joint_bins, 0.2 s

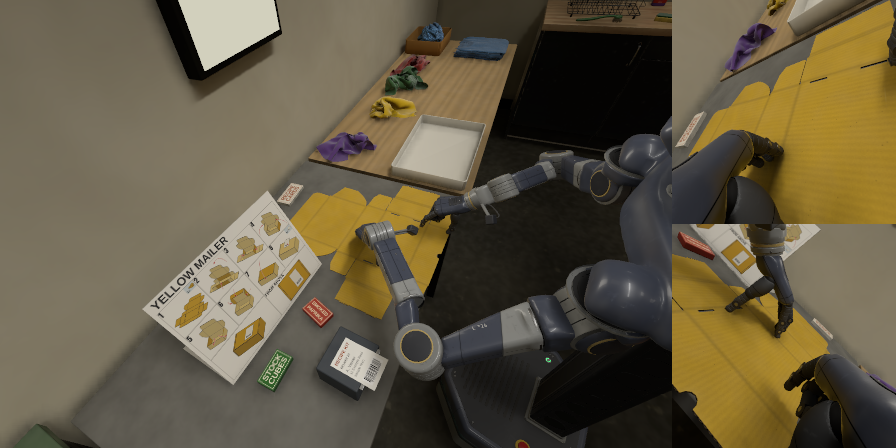R joints 55 61 -97 122 25 -61 47, 458 -79 41, 23 10 -97, 87 43 25, 51, tips 16 2 125, 15 92 126, 6 43 74, -10 40 66, -22 39 60. L joints 36 72 -84 77 75 -52 -6, 595 89 14, 3 -3 -100, -72 70 -4, 96, tips 15 14 122, 21 -106 124, 4 -108 125, -13 -107 122, -28 -104 102. Torso joints 478. Base. Camera 250 651 834, 46 -52 -72, -80 -59 -8

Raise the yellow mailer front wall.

118 144 141 107 165 133 109 136 128 128 128 128 128 128 128 128 128 128 128 128 128 128 128 128 128 128 128 128 128 128 241 127 127 128 128 128 128 128 129 128 128 128 128 128 128 128 128 128 128 128
